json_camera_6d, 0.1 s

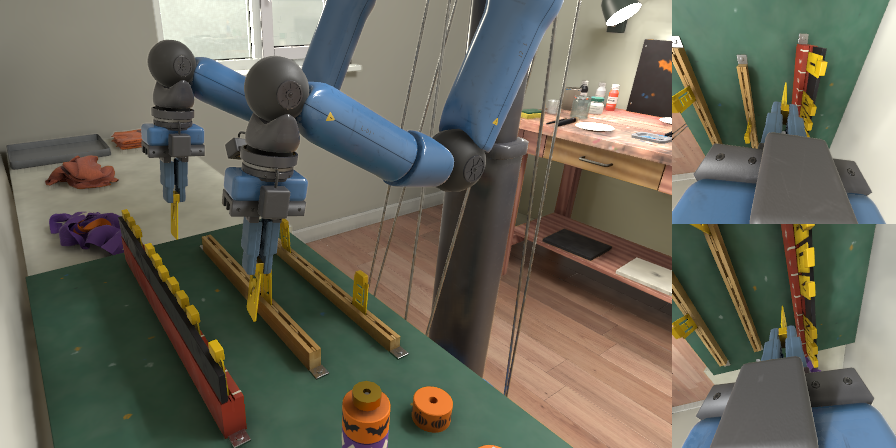R -291 -54 868, -10 94 34, -82 11 -55, 11. L -104 50 640, -16 93 33, -89 1 -46, 11. Base. Camera 515, 1 -91 -42
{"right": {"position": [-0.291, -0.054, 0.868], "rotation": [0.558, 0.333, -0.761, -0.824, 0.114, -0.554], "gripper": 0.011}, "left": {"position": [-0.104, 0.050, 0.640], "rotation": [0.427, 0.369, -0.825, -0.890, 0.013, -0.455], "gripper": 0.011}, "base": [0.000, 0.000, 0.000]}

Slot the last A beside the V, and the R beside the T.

{"right": {"position": [-0.323, -0.031, 0.859], "rotation": [0.556, 0.350, -0.754, -0.830, 0.202, -0.519], "gripper": 0.000}, "left": {"position": [-0.141, 0.075, 0.627], "rotation": [0.548, 0.360, -0.755, -0.834, 0.169, -0.525], "gripper": 0.000}, "base": [0.000, 0.000, 0.000]}
